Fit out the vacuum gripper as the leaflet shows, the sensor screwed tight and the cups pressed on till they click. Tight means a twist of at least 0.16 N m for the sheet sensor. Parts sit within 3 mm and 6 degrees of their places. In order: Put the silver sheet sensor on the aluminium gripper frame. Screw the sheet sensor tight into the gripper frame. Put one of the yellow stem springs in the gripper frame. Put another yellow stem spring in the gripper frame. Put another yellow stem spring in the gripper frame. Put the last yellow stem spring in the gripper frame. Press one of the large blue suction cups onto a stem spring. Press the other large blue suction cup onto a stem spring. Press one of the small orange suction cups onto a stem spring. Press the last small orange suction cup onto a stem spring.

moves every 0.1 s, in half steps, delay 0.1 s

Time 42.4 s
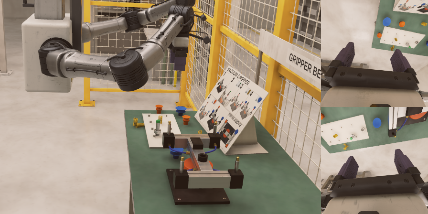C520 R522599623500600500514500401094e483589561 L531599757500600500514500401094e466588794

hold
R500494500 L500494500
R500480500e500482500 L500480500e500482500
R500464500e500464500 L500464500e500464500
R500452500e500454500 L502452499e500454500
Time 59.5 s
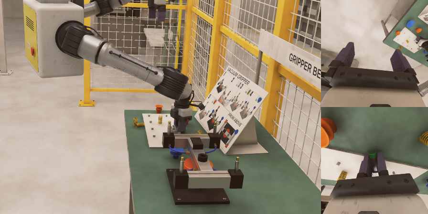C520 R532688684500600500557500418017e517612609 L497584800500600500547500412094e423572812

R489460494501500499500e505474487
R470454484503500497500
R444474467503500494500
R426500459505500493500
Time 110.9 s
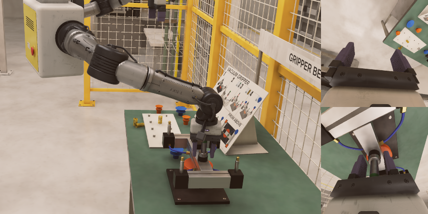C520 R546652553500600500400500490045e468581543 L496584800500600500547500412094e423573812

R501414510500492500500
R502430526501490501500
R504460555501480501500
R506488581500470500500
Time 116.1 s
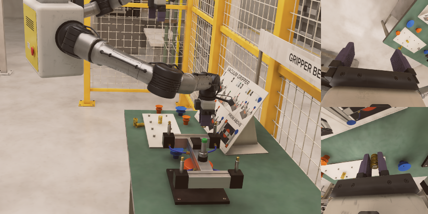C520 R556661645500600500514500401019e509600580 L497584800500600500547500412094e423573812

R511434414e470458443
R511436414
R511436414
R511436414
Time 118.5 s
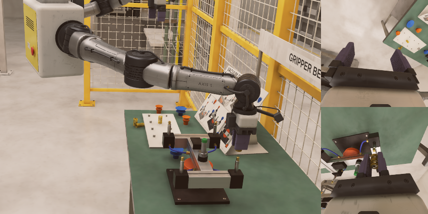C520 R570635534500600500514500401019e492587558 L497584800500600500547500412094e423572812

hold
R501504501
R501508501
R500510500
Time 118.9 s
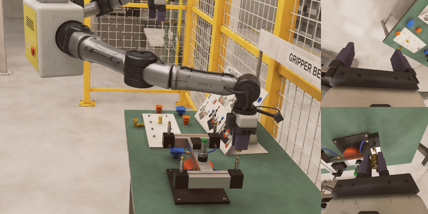C520 R570636534500600500514500401019e492587559 L497584800500600500547500412094e423572812

R500510500
R500508500
R500508500
R500510500
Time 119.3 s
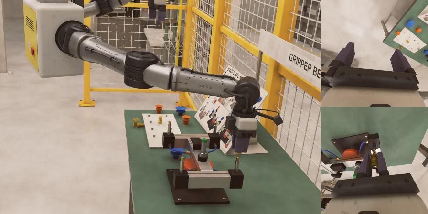C520 R570638534500600500514500401019e492588559 L497584800500600500547500412094e423572812

R500510500
R500510500
R500508500
R500508500
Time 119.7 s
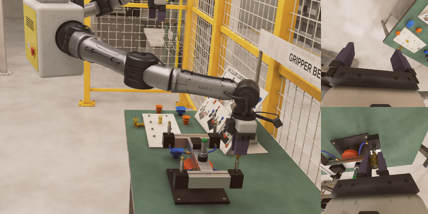C520 R570640534500600500514500401019e492588559 L497584800500600500547500412094e423572812

R500510500
R500510500
R500510500
R500510500
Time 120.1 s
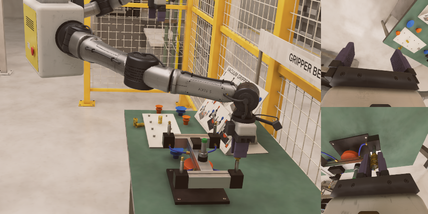C520 R570642534500600500514500401019e493589559 L497584800500600500547500412094e423572812

R501508501
R500508500
R500508500
R500506500
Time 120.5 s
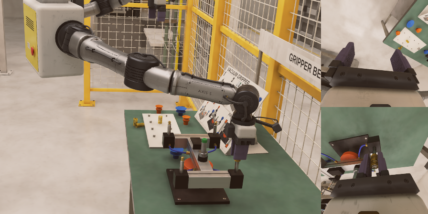C520 R570644534500600500514500401019e493589559 L497584800500600500547500412094e423572812

hold
hold
hold
R499514499
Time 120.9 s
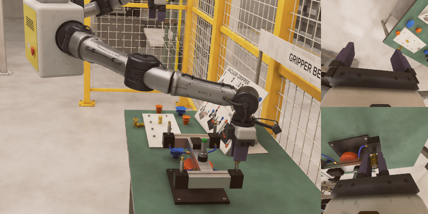C520 R570645534500600500514500401019e493590559 L497584800500600500547500412094e423572812

R499528499
R500532500
R500530500
R500522500
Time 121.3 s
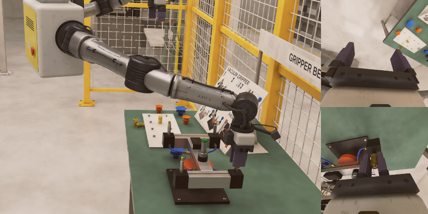C520 R570652534500600500514500401019e494592560 L497584800500600500547500412094e423572812

R500514500500500500515
R500506500
hold
hold
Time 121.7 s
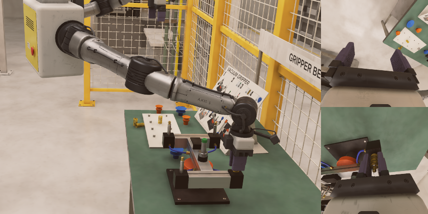C520 R570653534500600500514500401024e494592561 L497584800500600500547500412094e423572812

hold
hold
R500494500
R500460500
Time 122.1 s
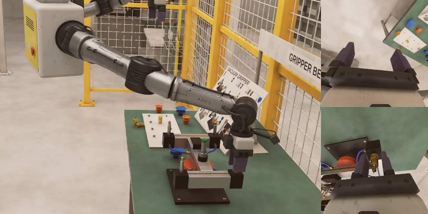C520 R570652534500600500514500401034e494592561 L497584800500600500547500412094e423572812

R498426504
R493426519
R485448540500500500504
R474478569
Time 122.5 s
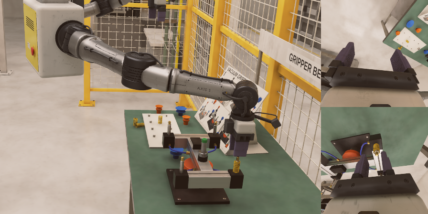C520 R568638540500600499514499401034e489587556 L497584800500600500547500412094e423572812

R466498593
R461510603
R461514606501500501497
R459516604
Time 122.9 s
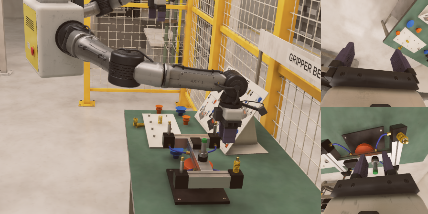C520 R561639559500600499514499401038e480584549 L496584800500600500547500412094e423572812

R461516606
R462516604503500500507
R462516604
R462516604
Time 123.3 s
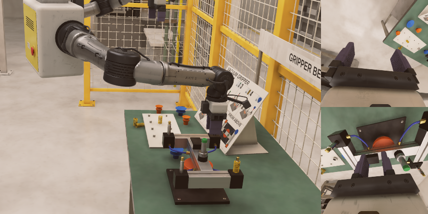C520 R553642581500600500514499401034e479584548 L497584800500600500547500412094e423572812

R461516606
R462520604
R462522601
R462522601
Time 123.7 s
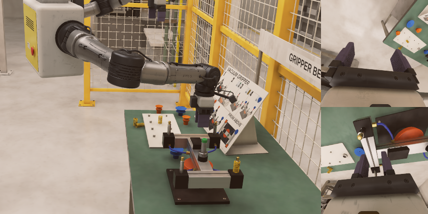C520 R545646603500600500514500401035e483586551 L497584800500600500547500412094e423572812

R462522601e538516527
R462524601e544514533
R462522601
R462522601
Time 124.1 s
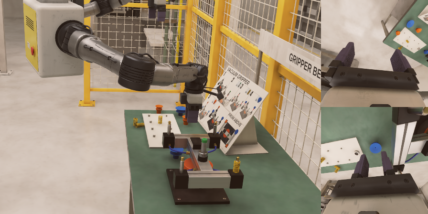C520 R536651628500600500514500401035e492590558 L497584800500600500547500412094e423573812

R462524601
R462524601
R462522601
R464522600
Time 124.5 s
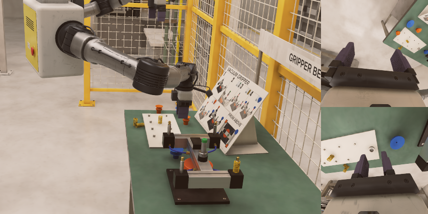C520 R528656650500600500514500401035e503596571 L497584800500600500547500412094e424573812

R464522600e549528577
R462522601e545528583
R462522601500500500500e542530591
R462524601
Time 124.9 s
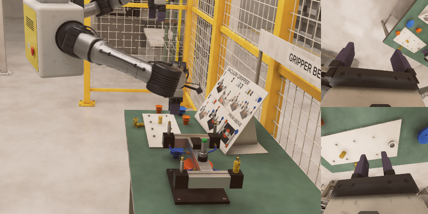C520 R521661669500600500514500401035e513603588 L497584800500600500547500412094e423572812

R464522600
R463522599
R464524597
R466530588
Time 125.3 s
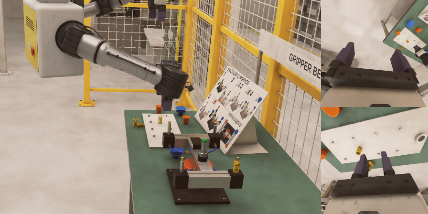C520 R513666693500600500514500401035e518610609 L497584800500600500547500412094e424573812

R472532571e505524574
R484522539
hold
R501500499
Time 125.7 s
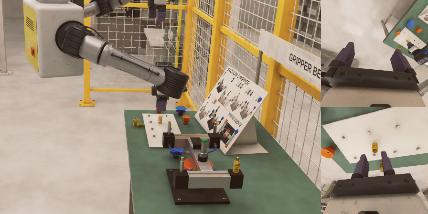C520 R510670700500600500514500401035e519614619 L496584800500600500547500412094e424573812

hold
R501504501
R501524499
R500546497
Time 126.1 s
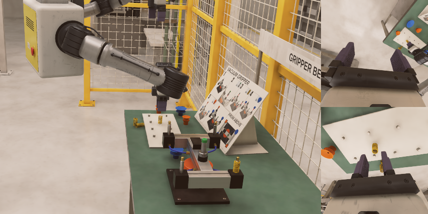C520 R510672700500600500514500401035e518615619 L497584800500600500547500412094e423573812

R500554497
R500546500
R500538500
R500530500
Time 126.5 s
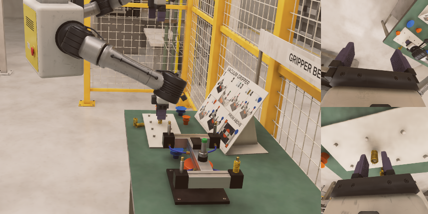C520 R510682700500600500514500401035e516620620 L497584800500600500547500412094e423573812

R500518500
hold
R500500500
R500500500500500500465
hold
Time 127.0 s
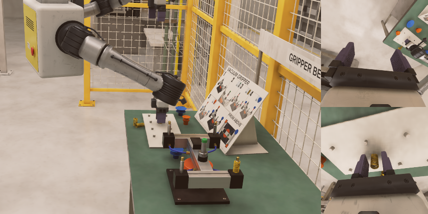C520 R510685700500600500514500401035e516621620 L497584800500600500547500412094e423573812

hold
hold
hold
hold
hold
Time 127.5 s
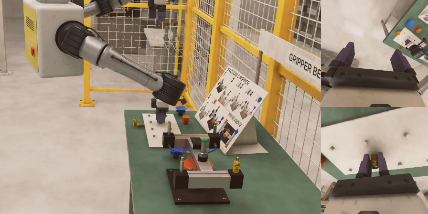C520 R510685700500600500514500401019e516621620 L497584800500600500547500412094e423573812

hold
R500494497
R505468490
R511442479e511464476
R526438452e510454451
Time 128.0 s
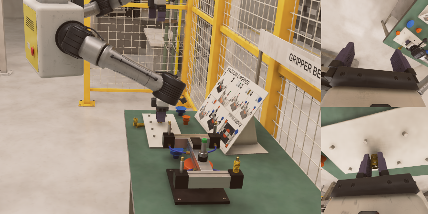C520 R511678698500600500514500401019e517617617 L496584800500600500547500412094e423573812

R542448427
R547456412
R547458409
R547458412
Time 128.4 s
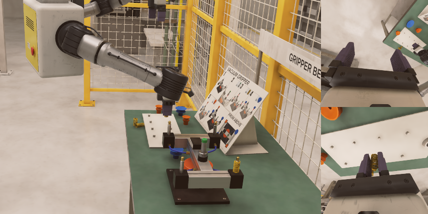C520 R520668680500600500514500401019e516609599 L497584800500600500547500412094e423573812

R548456410
R548456410
R548458410e472456428
R548458410
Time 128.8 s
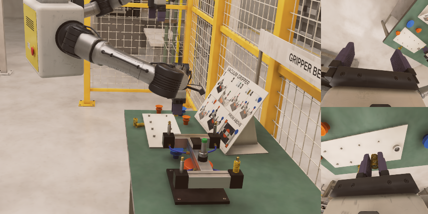C520 R529660663500600500514500401019e510600582 L497584800500600500547500412094e423573812

R548458410
R548458410
R548458410
R548456410
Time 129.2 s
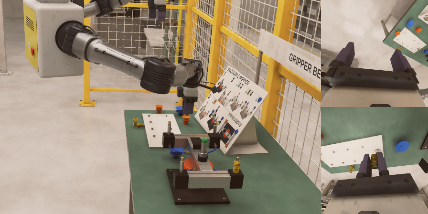C520 R539651644500600500514500401019e502593570 L496584800500600500547500412094e423573812

R548458410
R548458410
R548458410
R548456410
